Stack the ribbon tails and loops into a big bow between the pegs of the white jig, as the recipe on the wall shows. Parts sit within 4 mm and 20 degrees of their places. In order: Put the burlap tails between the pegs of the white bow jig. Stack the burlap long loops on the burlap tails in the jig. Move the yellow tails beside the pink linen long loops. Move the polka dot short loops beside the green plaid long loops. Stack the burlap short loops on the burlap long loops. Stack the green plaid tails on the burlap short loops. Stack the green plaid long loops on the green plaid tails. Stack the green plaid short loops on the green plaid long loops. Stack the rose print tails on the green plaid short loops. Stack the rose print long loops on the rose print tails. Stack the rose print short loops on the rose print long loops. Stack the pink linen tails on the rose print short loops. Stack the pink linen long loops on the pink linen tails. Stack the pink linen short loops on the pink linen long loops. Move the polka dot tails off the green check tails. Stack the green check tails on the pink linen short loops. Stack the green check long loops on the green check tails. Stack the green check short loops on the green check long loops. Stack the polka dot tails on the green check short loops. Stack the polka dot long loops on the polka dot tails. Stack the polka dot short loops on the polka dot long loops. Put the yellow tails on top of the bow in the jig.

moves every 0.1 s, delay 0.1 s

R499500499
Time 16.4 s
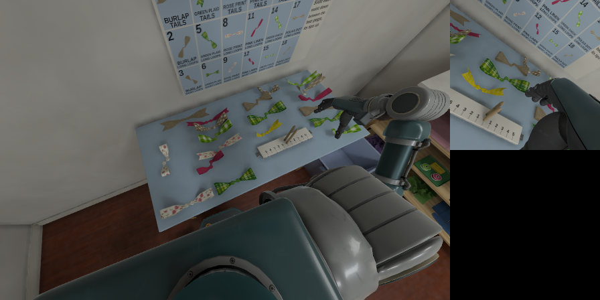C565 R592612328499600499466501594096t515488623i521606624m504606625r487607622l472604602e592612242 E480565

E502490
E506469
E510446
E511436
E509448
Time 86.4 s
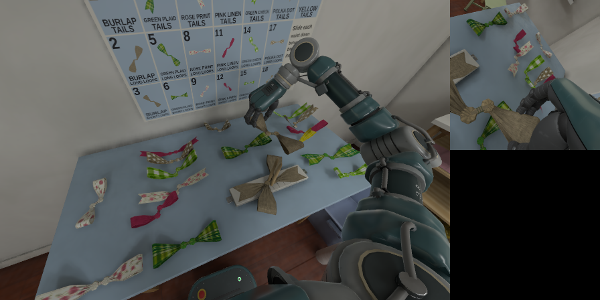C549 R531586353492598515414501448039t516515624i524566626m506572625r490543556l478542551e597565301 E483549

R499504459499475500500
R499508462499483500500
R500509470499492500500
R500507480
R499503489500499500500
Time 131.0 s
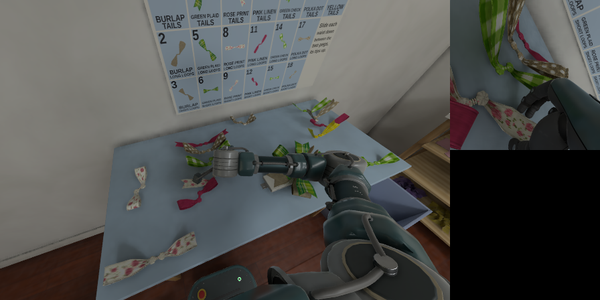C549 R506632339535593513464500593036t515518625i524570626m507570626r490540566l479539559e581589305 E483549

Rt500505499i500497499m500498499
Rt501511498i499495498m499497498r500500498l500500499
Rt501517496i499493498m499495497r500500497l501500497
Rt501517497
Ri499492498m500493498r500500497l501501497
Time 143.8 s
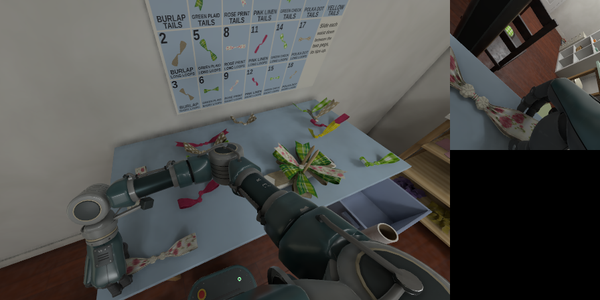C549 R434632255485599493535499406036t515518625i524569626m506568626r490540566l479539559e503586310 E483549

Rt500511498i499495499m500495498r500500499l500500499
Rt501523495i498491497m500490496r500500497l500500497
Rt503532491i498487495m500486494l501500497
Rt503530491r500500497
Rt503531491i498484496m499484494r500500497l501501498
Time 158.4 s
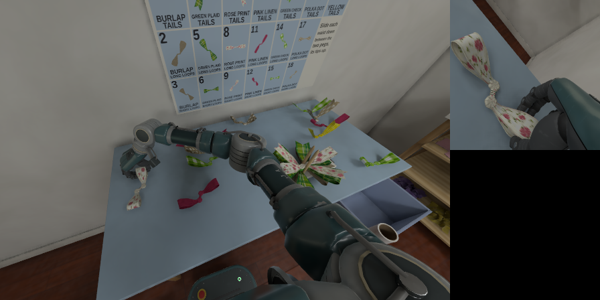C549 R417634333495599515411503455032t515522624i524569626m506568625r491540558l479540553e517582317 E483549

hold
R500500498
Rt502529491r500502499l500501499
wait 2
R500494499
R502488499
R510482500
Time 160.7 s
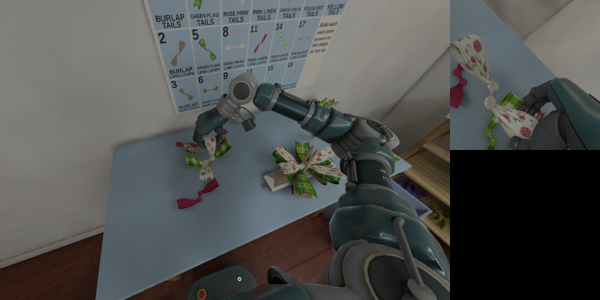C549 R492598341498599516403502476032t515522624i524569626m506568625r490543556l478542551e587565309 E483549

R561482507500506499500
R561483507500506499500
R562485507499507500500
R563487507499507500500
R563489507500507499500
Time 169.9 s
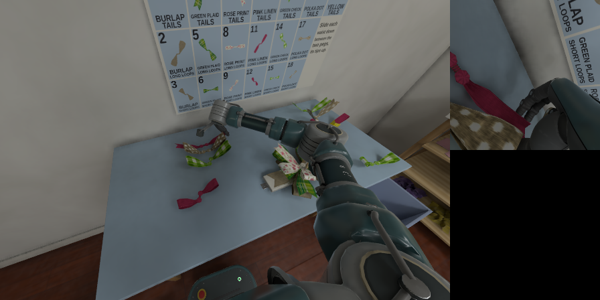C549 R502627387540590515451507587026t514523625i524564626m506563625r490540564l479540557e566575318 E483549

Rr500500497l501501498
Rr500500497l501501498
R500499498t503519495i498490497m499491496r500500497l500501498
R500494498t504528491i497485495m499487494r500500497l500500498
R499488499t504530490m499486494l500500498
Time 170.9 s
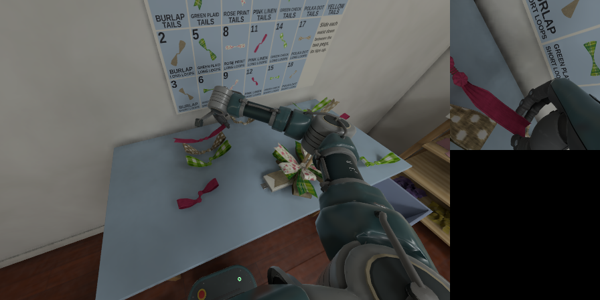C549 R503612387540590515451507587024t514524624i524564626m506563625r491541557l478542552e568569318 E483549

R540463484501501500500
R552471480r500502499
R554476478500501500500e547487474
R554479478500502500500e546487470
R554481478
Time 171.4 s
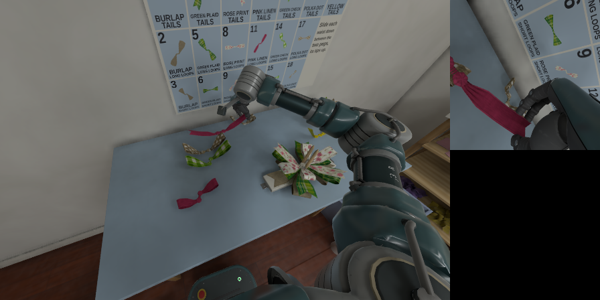C549 R525596378540590516452506588024t514524624i524564626m506563625r490543556l478541551e586561310 E483549

R555483478501501500500
R556484478501501500500
R556485478500502500500
R556485478500502500500
R555486477
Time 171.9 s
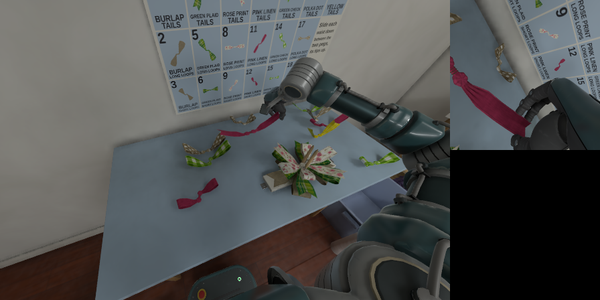C549 R554588367540590516455504589024t514524624i524564626m506563625r490543556l478541551e608556289 E483549

R556486477501501500500
R556486477
R556486478501502500500
R556488478
R555489478e509494453
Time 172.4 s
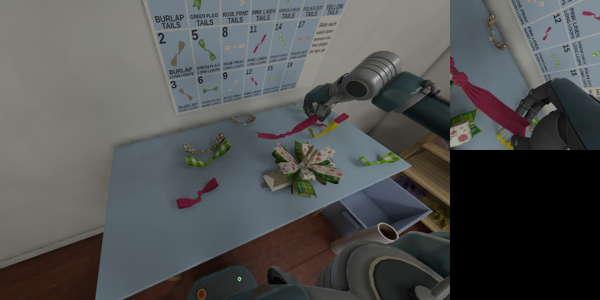C549 R584581355539590516457503590024t514524624i524564626m506563625r490543556l478541551e620550262 E483549

R548493481500501500500e506499460
R537498485e503499470
R521506491
R508510496
R501508499
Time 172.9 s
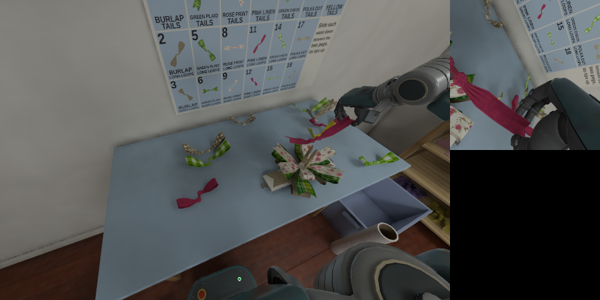C549 R603580348539591516458502591024t514524624i524564626m506563625r490543556l478541551e623548244 E483549

hold
hold
hold
R502501495501500501500
R505503492501500503500
R506505492
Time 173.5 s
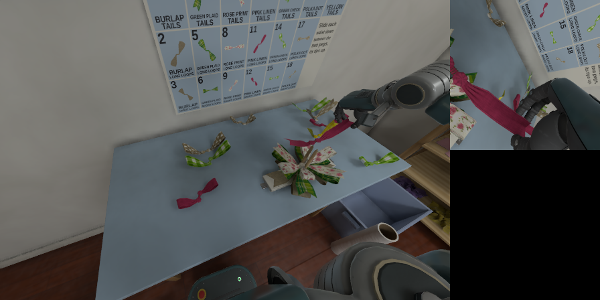C549 R604582347539591516458502591024t514524624i524564626m506563625r490543556l478541551e623548242 E483549

R503507495501500502500
R500511498i497483494
R499514499
R499517499
R499521499
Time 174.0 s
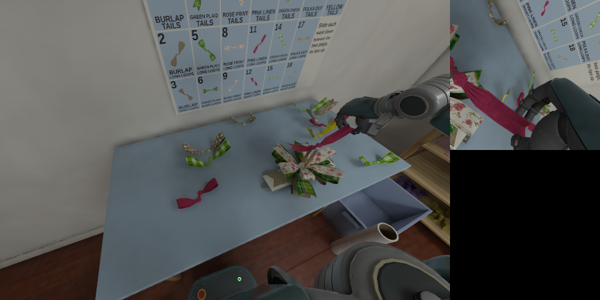C549 R606587345536592518458499591024t514524624i524564626m506563625r490543556l478541551e623548238 E483549

R499526500
R499531500
R499531499e500502502
R499528499e500502503
R499521499e500503503
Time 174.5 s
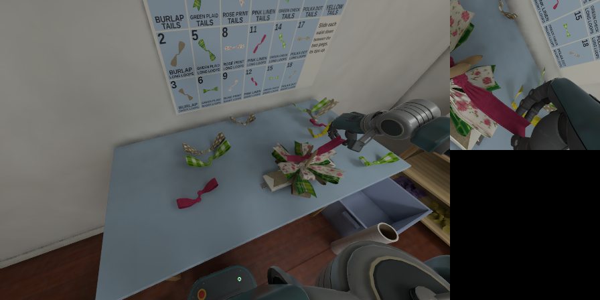C549 R606601345536592517458500591024t514524624i524564626m506563625r490543556l478541551e623547238 E483549

R499516499
R499510499
R499506499
hold
hold
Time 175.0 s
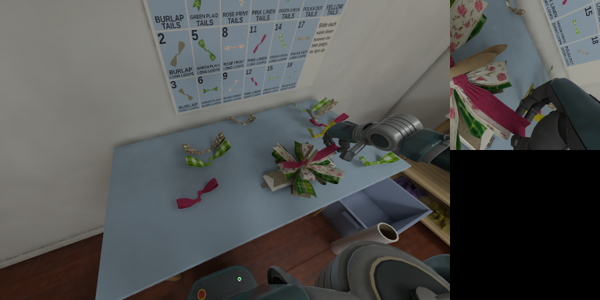C549 R606609345536592517458499591024t514524624i524564626m506563625r490543556l478541551e623548239 E483549

R499500499
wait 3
Rt502515496i498491497m500493497
R499500499t501500500i500499500m500499500
Rt500499500i500501500m500501500
Rt500499500i500502500m500502500
R499499499t500499500i500502500m500503500
R499497499t500498500i500503500m500503500
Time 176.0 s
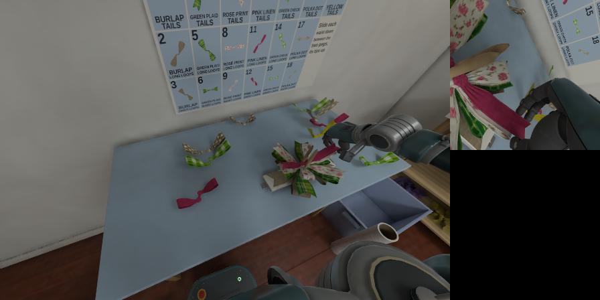C549 R606610345536592517458499591029t514521625i524566626m506564625r490543556l478541551e623548239 E483549

R499494500t500497500i500507500m500507500r500498503l500500502
R499491500t500499500i500506500r500497504l500499503
R499484499t501502500i500503500r500500505l501498506
R499478499r500499503
R499480499r500500502l500500503
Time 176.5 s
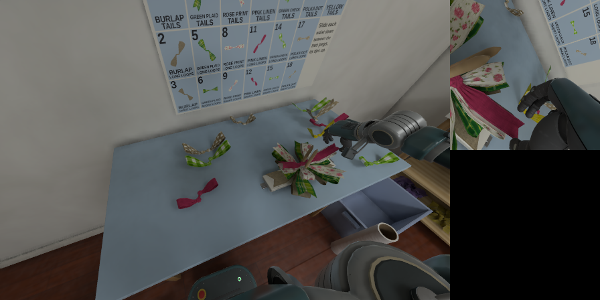C549 R606606345536592517458499591037t514519625i524572626m506571625r490541560l478540554e623548238 E483549

R499485499r500500502l500500502
R499492499r500500502l500500502
Rr500500502
Rr500500502
Rr500500502
hold
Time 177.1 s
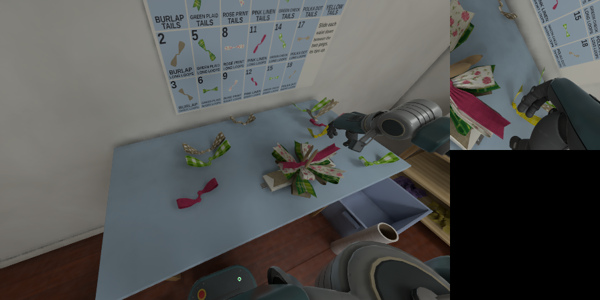C549 R606599345536592517458499591036t515521625i524572626m506572625r490541565l478540559e623547237 E483549

Rr500499501l501499501
R498500500
hold
R499500500
hold
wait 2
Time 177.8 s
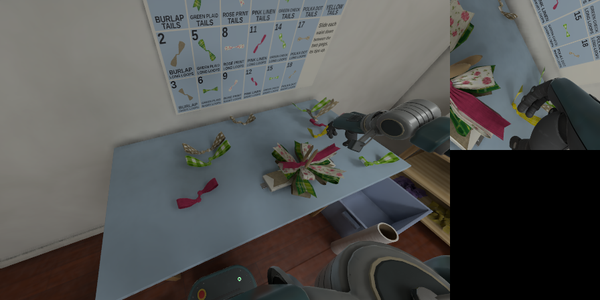C549 R606600345536592517458499591036t515521625i524572626m506572625r490540566l479539560e623547238 E483549

B500498500
B501493500
B501486500
B502479500
B502472500
B503466500
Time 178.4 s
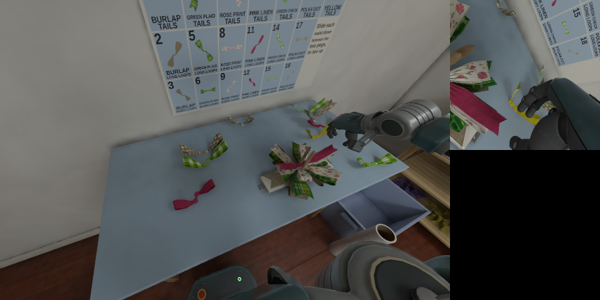C549 R607599345536592517458499591036t515521625i524572626m506572625r490540566l479539560e624547238 E483549

B503461500
B503458500
B503455500
B504454499
B504454499
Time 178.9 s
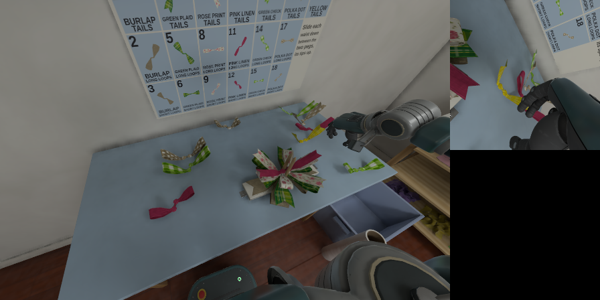C549 R606600345536592517458499591036t515521625i524572626m506572625r490540566l479539560e623547238 E483549

B504455500
B504457501
B503461500
B503465499
B502471500
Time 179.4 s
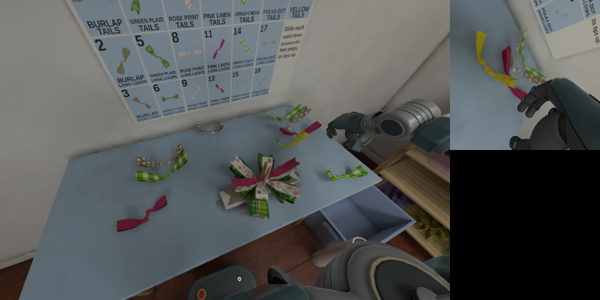C549 R606600345536592517458499591036t515521625i524572626m506572625r490540566l479539560e622547237 E483549

B502477500
B501484500
B501491500
hold
hold
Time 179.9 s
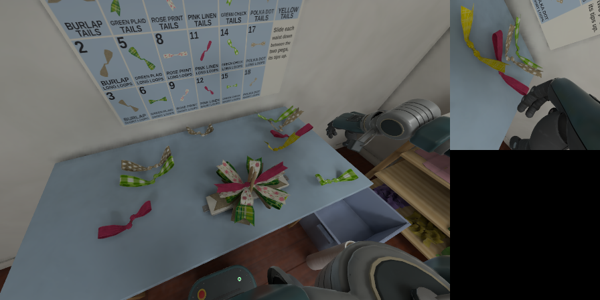C549 R606600345536592517458499591036t515521625i524572626m506572625r490540566l479539560e622547237 E483549

hold
hold
hold
hold
hold
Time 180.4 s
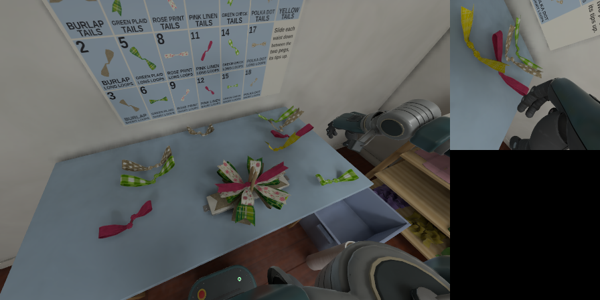C549 R606600345536592517458499591036t515521625i524572626m506572625r490540566l479539560e623547238 E483549

hold
R498503508t500496500i500504500m500504500
R497507518t500491500i500509500m500510500
R495512530500502501500t500490500i500510500m500510500
R494515538500504502500
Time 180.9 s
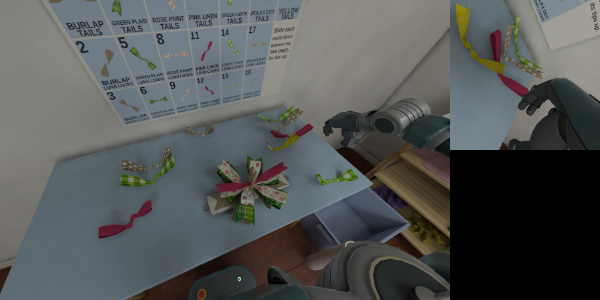C549 R606602350536592517458499591048t515516625i524578626m506578625r490540566l479539560e623548242 E483549

R493518548500507503500
R492521555500509503500t500499500
R491523559501510503500
R492522557501510503500
R493519548501507503500
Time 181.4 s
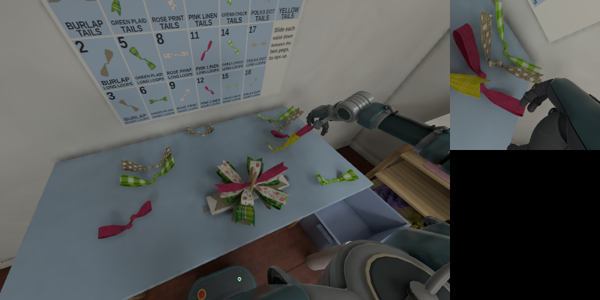C549 R603613377533594512472498596057t515511625i524583626m506583625r490540566l479539560e619553268 E483549

R494515537501504502500
R497513521
R499512508
R500507500
hold
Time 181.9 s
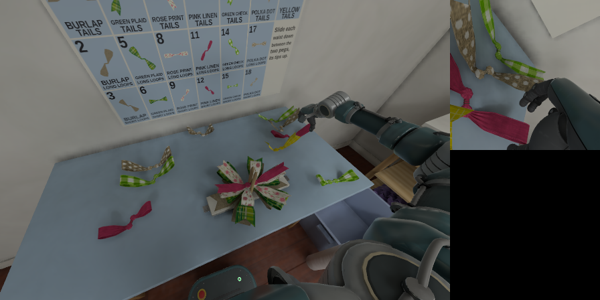C549 R602621391532594510477497597057t515511625i524583626m506583625r490540566l479539560e611559284 E483549

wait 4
R499498498
hold
hold
hold
R499509499t500503500i500498500m500497500
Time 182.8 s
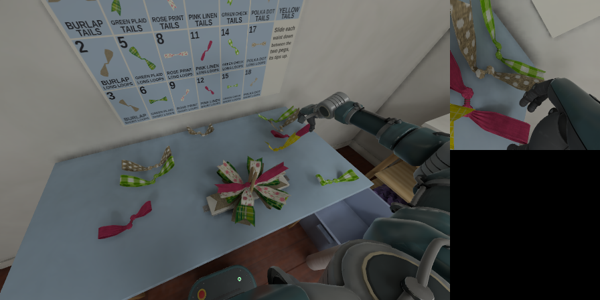C549 R602621391532594511477497597057t515511625i524583626m506583625r490540566l479539560e611559284 E483549

R499518499t500505500i500496500m500495500
R499521499m500495500e497501504
R499517498t500504500i500495500m500495500e497501505
R499510498t500504500i500494500m500495500
R499506498t500504500i500493500m500495500
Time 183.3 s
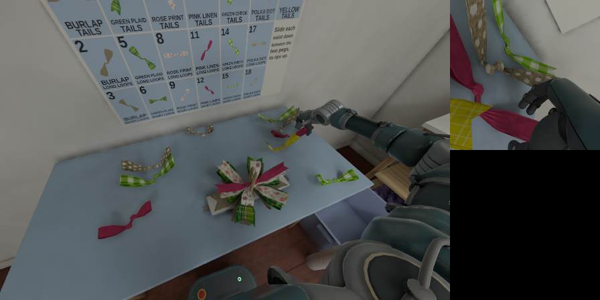C549 R602629391532594511477497597046t515516625i524577626m506576625r490540566l479539560e610559285 E483549

Rt500504500i500492500m500495500
R499500499t500505500i500492500m500495500
Rt500505500i500492499m500495500
Rt500505500i500492499m500495500
Rt500505500i500493500m500495500
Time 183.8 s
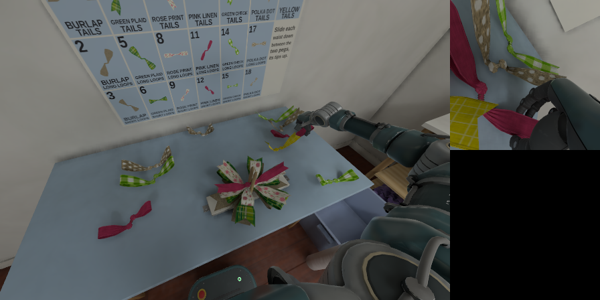C549 R602630391532594511477497597029t515523625i524565626m506568625r490540566l479539560e610560286 E483549

Rt500501500i499499500m500495500
Rt500507498i499497499m500498499
Rt501519495i498492497m500494497r500501498l500501498
Rt503529491i498487495m499489495r500500497l500500497
Rt503530490i498485494m499487494r500500497l501500497
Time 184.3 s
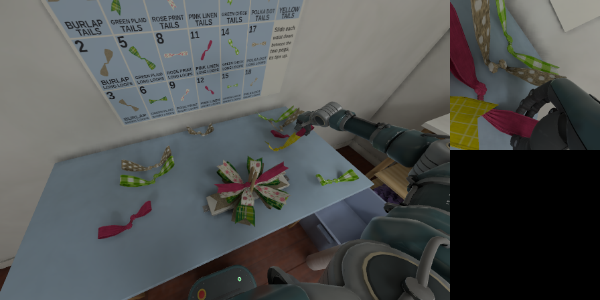C549 R602630391532594511477497597025t515524624i524563626m506566625r490540565l479539559e610560286 E483549

Ri498484494m499486494r500500497l501500497
Rm500487495r500500497
R499498498i497485495r500500497l500500498
R499494498r500500497l500500498
R499488499
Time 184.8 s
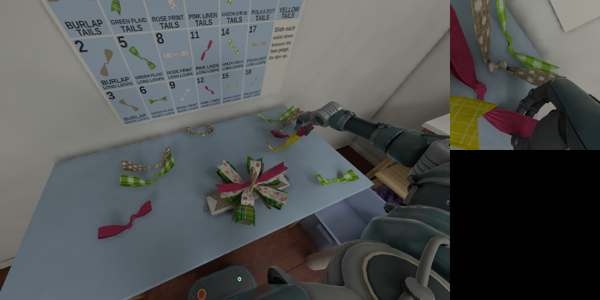C549 R602630391532594511477497597024t515525624i524563625m507565625r490540560l479539555e610560285 E483549

R499479499r500501497l500501498
R499471498
R498461497500498500500
R494455494500495500500r499501499l500501499
R482456483500491500500
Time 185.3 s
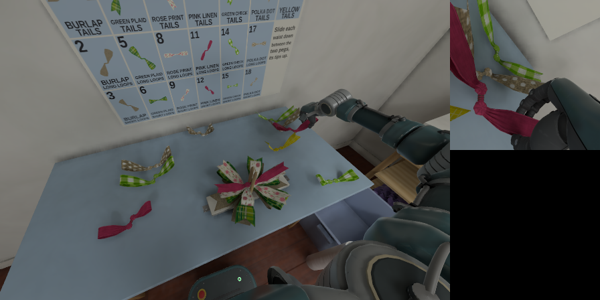C549 R601616391531594512475497597024t515525624i524563625m507565625r491541557l479540552e611557283 E483549

R469462471500486500500
R461468463500482500500r500501499l500501499
R458473461500480500500
R456478460499479500500
R455480460499478500500
